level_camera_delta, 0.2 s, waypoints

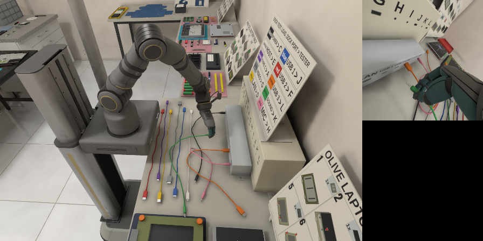R 93 693 672, 5 100 2, 13 1 -99, 5, tips 13 30 105, 19 47 106, 6 47 104. Base. Camera 776, -4 67 74, 100 5 0

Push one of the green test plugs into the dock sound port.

R514503434499517500495t503520493i498488495m499492496 B500500500
